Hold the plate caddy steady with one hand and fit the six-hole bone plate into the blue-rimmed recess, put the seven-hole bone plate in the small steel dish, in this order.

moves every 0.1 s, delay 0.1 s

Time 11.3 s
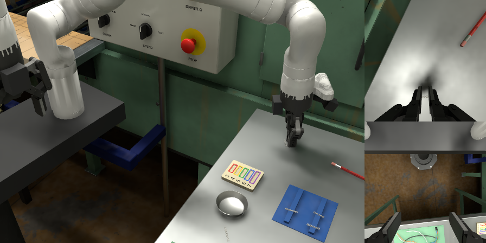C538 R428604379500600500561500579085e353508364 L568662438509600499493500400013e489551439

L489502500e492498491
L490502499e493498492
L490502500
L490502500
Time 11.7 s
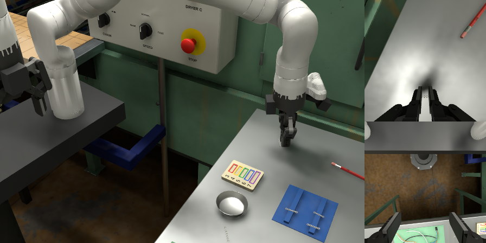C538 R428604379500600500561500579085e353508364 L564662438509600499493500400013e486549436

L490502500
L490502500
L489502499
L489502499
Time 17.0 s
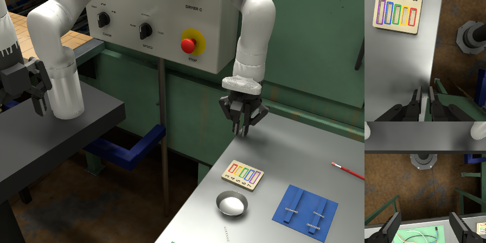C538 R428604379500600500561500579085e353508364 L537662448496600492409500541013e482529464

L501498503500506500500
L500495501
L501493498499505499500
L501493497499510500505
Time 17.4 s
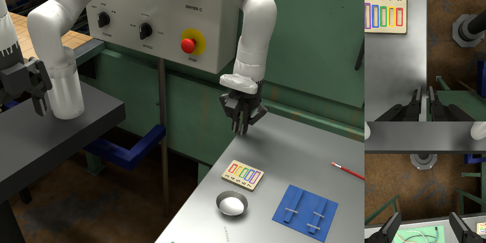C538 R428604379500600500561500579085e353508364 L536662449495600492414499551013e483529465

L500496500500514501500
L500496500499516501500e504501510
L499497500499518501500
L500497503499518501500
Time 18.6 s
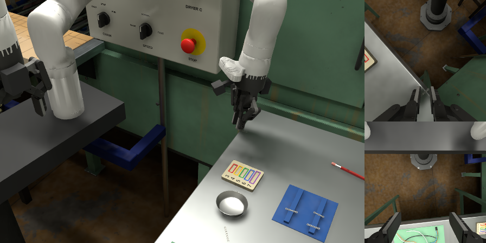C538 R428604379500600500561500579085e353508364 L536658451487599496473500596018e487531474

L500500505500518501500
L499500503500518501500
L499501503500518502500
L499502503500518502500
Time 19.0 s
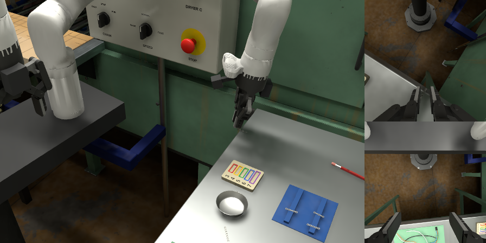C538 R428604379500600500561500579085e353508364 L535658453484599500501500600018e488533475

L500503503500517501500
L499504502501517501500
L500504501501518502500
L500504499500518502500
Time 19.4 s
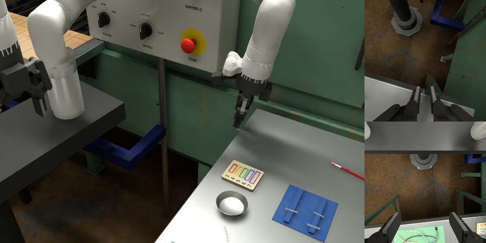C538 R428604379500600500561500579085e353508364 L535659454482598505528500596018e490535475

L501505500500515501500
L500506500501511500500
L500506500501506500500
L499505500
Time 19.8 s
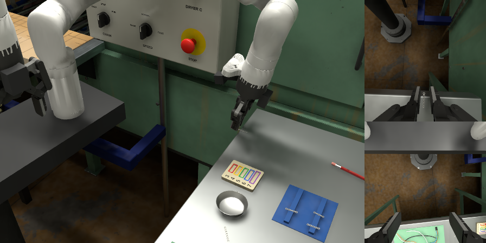C538 R428604379500600500561500579085e353508364 L535661454482598510549500587018e492537474

hold
L500501500
hold
hold
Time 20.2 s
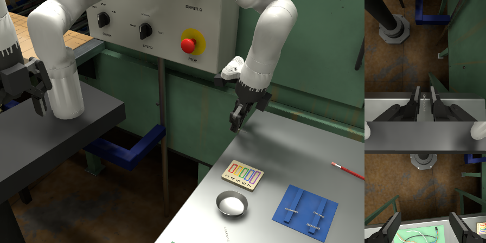C538 R428604379500600500561500579085e353508364 L535663454482598511551500586018e492538474

L500500499
L501501498500500500482
L501501498
hold
hold
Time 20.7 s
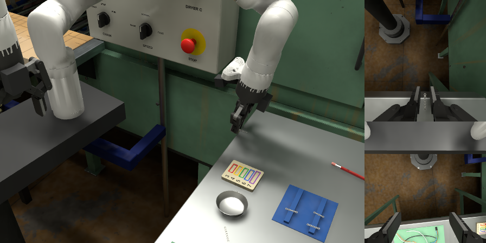C538 R428604379500600500561500579085e353508364 L535663454482598511551500586018e493538473

hold
hold
R501501500 L500499500
R508504503498499497500 L500495499
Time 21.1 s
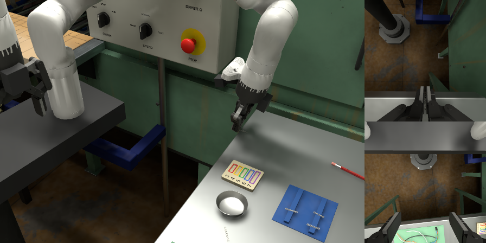C538 R428604379500600500561500579085e353508364 L535663454482598511551500586003e493538473

R518509507496498494500 L502492498500499500500
R531516514494498492500 L506490493500494501500
R543522519492497490500 L510490486501488502500
R547524521492497489500 L515491477501482503500
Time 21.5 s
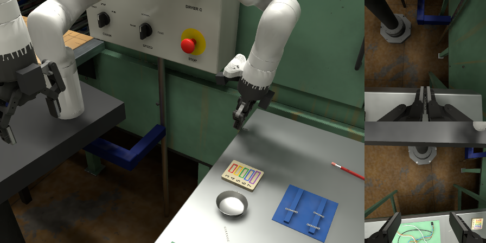C538 R436608382508600495560499580086e356510367 L536660452481598510547500588003e492538473

R549524521492497489500 L517491471501477505500
R549524521492496489500 L514494471501476505500
R548525523492496488500e521523534 L508497473501476505500
R548523521492497487500e519525536 L505498474500475504500
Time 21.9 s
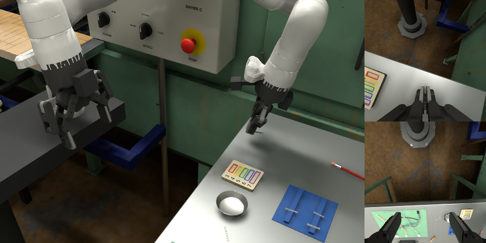C538 R458619391523596484556501583085e369519378 L543656441474596504517500599003e498547466

R549524521493497487500e520528535 L505497475500475504500
R549524521493496487500 L503498474499476504500
R548524522493496487500 L500498473499476504500
R548524523493496487500 L499497474498476504500
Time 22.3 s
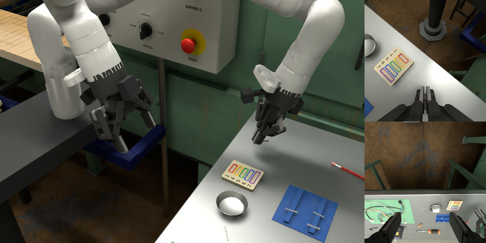C538 R479630400541588475552500586086e378532393 L545654429468594493479500598003e501554463

R549523522493497487500 L499497474497476504500
R549523521493497487500 L497498475497476504500e498494506
R548524521493496487500 L495497475497475503500e495488507
R548527519494496487500 L493496472497475503500
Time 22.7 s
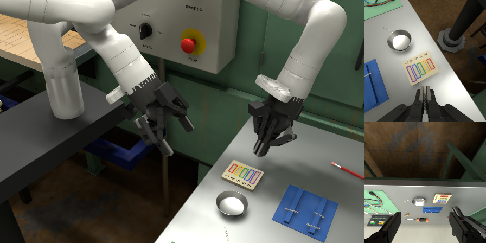C538 R500640410557576469548500588086e387551406 L544653418467592478445500583003e501554463

R546528514494496487500 L492495470497477503500
R536526505494496487500 L492497475497480502500
R524521499494496487500 L496497485498485501500
R516515498495497488500 L499499494498491500500
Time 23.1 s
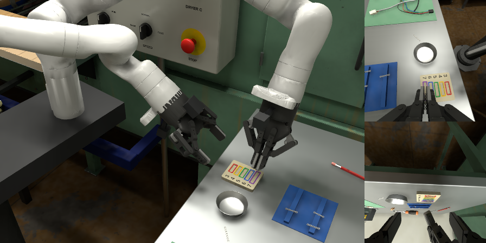C538 R519652415571562465544500590085e394576414 L541652405473589464419499559003e497547463

R510511497496497491500
R505505498498498495500 L500499501500500500500
hold
L500500500
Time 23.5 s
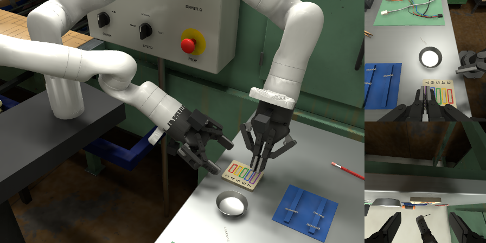C538 R524657414579551465540500591086e393584420 L540651404476589461415500552003e496545464

hold
hold
hold
R504504497 L497504501
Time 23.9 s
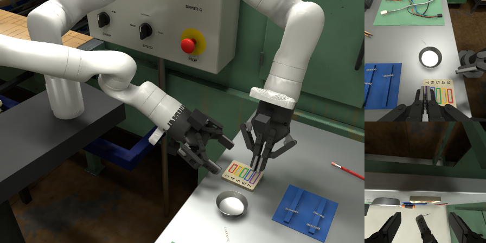C538 R524656415579550465540500592085e393584420 L540651404476589461415500553003e496545464

R509508496 L494507502
R509511494 L493508503
R507510497 L493506503
R505508500 L493507503
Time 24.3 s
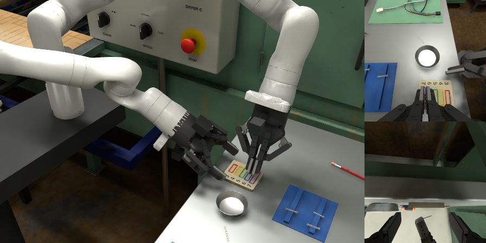C538 R527660413579550465541500591085e395588418 L538654405476589461415500553003e495544464

R503507499 L493508502500501500500
hold
L499501500
hold
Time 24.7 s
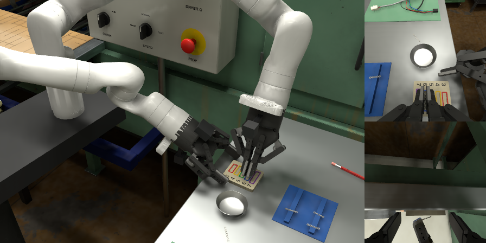C538 R528662413579550465540500591086e397591416 L536657405476589461415500553003e495543465

R500499500500500499477
hold
hold
hold
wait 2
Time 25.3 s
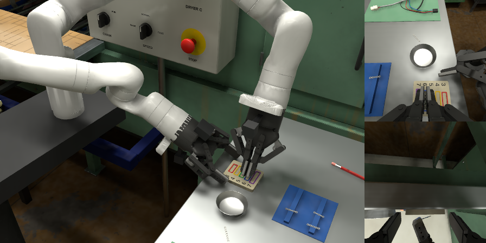C538 R528662413579550465540500592086e396591417 L536657405476589461415500553003e495543465

hold
hold
hold
hold
hold
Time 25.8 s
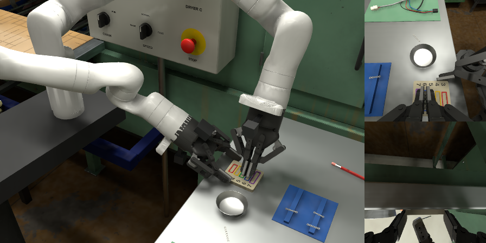C538 R528662413580550465540500591068e396591417 L536657405476589461415500553003e495543465

hold
hold
R500500500500500500490
hold
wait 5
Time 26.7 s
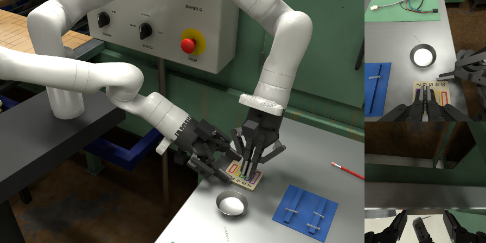C538 R528662413579550465540500591067e396591417 L536657405476589461415500553003e495543465

L500502500
L501505500
L500506500
L500504500500499500500
L500502500
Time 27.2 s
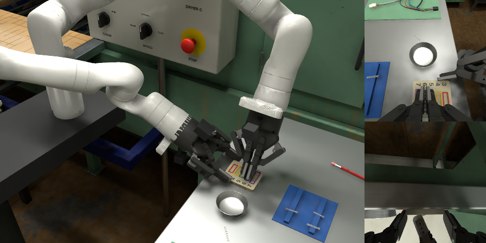C538 R528662413579550465540500591067e396591417 L536659405476589461415500553003e496544465

L500502500
hold
L500501500
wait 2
L500500500500500500510
hold
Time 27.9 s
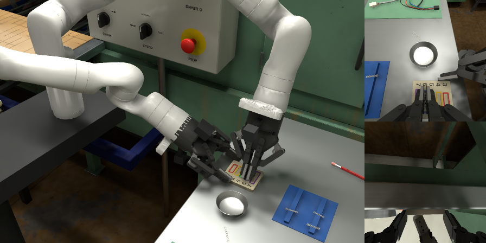C538 R528662413579550465540500591067e396591417 L536659405476589461415500553003e496544465

hold
hold
hold
hold
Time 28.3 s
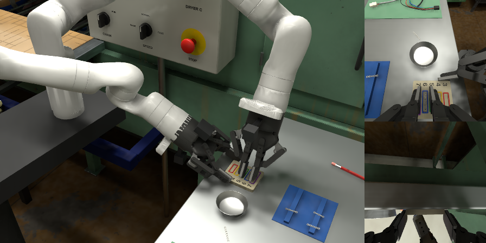C538 R528662413579550465540500591067e396591417 L536659405476589461415500553016e496544465

L500498500
L500495500
L503487499
L508480497
L509482496
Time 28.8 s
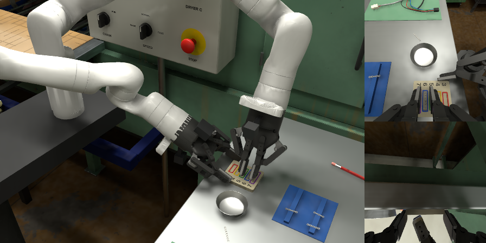C538 R528662413579550465540500591067e396591417 L536656405476589461415500552016e495543465

L505492498
hold
L500501500
hold
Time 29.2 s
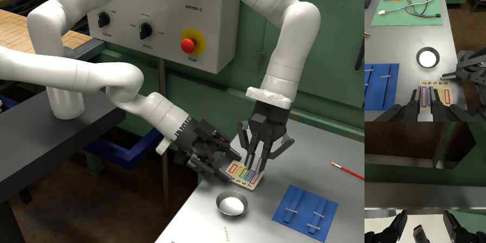C538 R528662413579550465540500591067e396591417 L538652404476589461415500553016e495543464

R500500500500500500518
hold
hold
hold
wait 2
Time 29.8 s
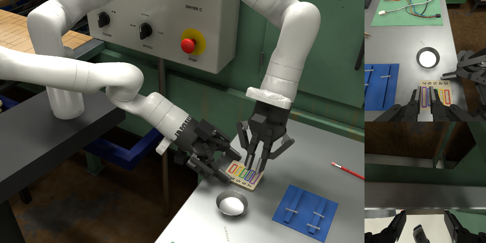C538 R528662413579550465540500591076e396591417 L539652404476589461415500553016e495543464

hold
hold
R500497500 L502495498502503499500
R499492501 L507487493504509497500
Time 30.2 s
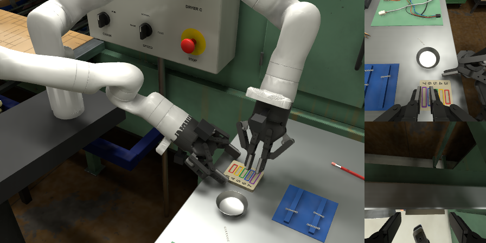C538 R528662413579550465540500591085e396591417 L539652404476589462415500553016e495543464

R495483502 L501485481507515494500
R489476505 L486492468510520492500
R482473500500500502500 L474498459510521491500
R474476490501500504500 L474502463508519491500
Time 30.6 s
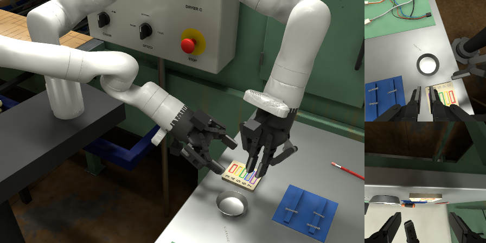C538 R525654414580550465540500592085e394584419 L536647394477595477431501572016e492545453

R469479481502500505500 L477503467507518491500
R464482474504500508500e481444489 L473504464507520490500
R460483467505501511500e484440475 L469505460507522488500
R459483462505501512500e488440462 L472508464506523486500
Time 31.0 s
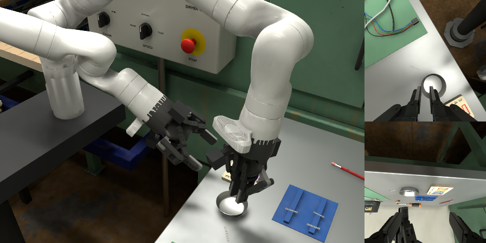C538 R510645404575558468540500592085e385562418 L525648379487599493455500589016e482544436

R458484462505500513500e489443454 L478512470504522486500
R459484463506500513500e488448449 L486515482503519488500
R459484463506500513500 L494514493502515491500
R459484462505500513500 L501509500501508494500
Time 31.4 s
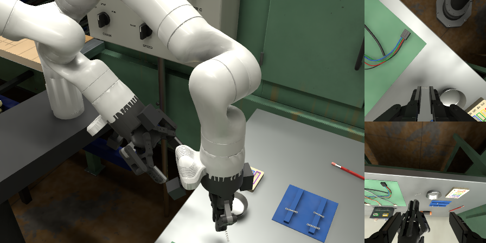C538 R492637388563573473540500592085e379537401 L516654368505600501485500599016e469542424

R459483462505501513500 L501503500500503498500
R458483462506501513500
R459483463506500513500
R459482462505500512500
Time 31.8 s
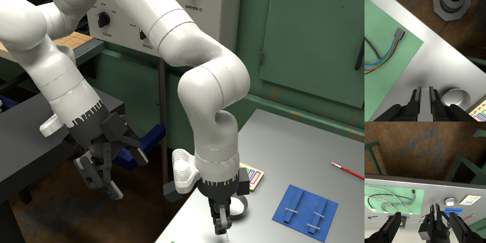C538 R473630371549585479540500592085e371521377 L517655368509600501490500600016e467541423

R460483464506500512500e479482460
R467487470505500511500
R477491478504500509500
R487496489503500506500
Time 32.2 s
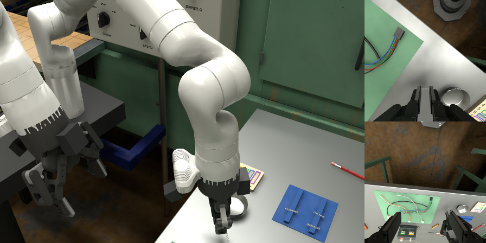C538 R458623357535592485540500592085e362512360 L517655368509600501490500599016e467541423

R496497494501501503500
R500500500
hold
hold
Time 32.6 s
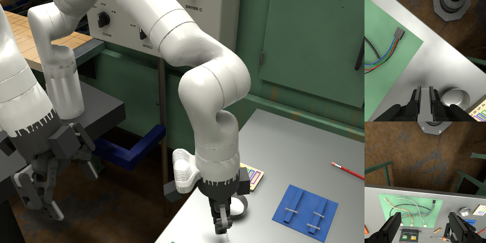C538 R456622355531594486540500592085e361512357 L517655368509600501490500599016e467541423

hold
L508504502
L516507504500499500500
L520510506
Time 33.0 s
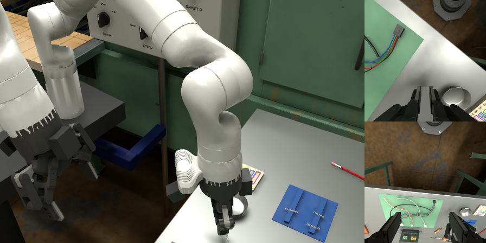C538 R456622355531594486540500592085e361512357 L519656368509600501490500599016e468542423

R500500500 L516510503
L509510502
L503509501500499500500
L501506499
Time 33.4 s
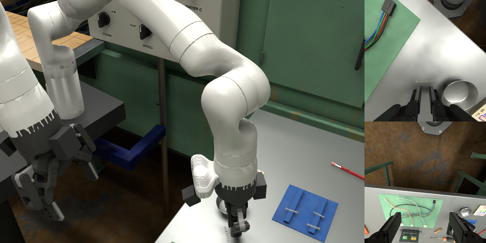C538 R456622355531594486540500592085e361512357 L525661370508600501489500599016e472547423

L500505500
L498503500500501499500
L495502500500503500500
L493502499500509500500
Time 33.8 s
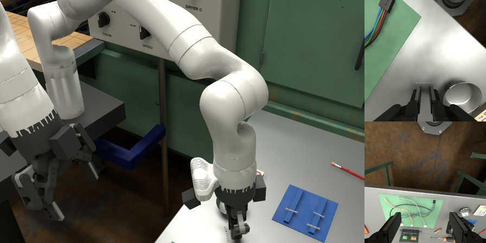C538 R456622355531594486540500592085e361512357 L525662370509600501489500599016e472547423

L493502498500514500500
L493502498500516500500
L492502499500515501500
L491502501500509501500
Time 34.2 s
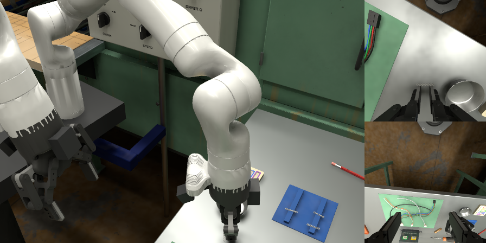C538 R456623355531594486540500592085e361512357 L522662369509600499510500600016e472545424

L490502501
L490502502
L489502501
L490502502
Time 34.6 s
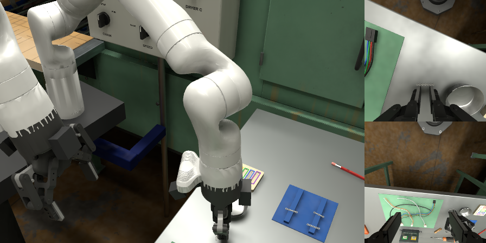C538 R456622355531594486540500592085e361512357 L519662369509600498515500599016e471543425

L489502501
L489502501
L489502501
L490502501
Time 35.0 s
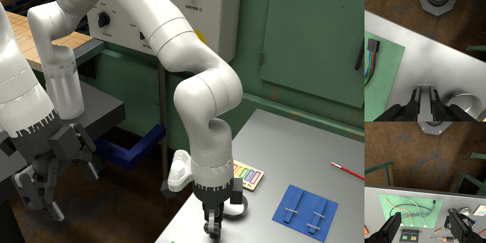C538 R456622355531594486540500592085e361512357 L515662370509600499515500599016e469541425

L490502502
L489502502
L490502502
L490502501
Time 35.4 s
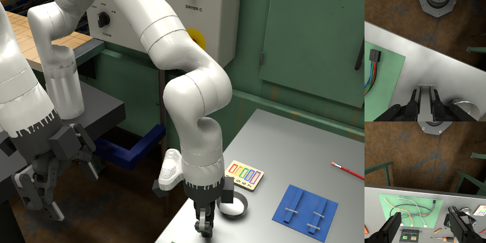C538 R456622355531594486540500592085e361512357 L511662371509600499515500599016e467539426

L490502501e498497502
L489502501
L490502502
L490502502
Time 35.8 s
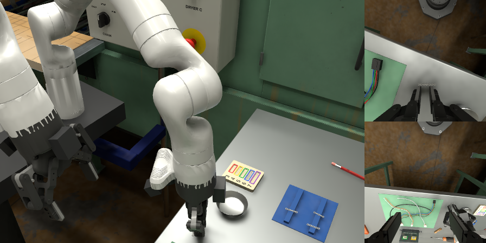C538 R456622355531594486540500592085e361512357 L507662371509600499515500599016e465537426

L490502501
L490502501
L490501502
L494496502
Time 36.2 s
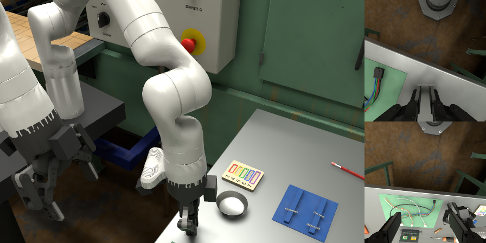C538 R456622355531594486540500592085e361512357 L503662372509600499515500599016e463535426

L496490501
L488483501
L477483503
L481490502
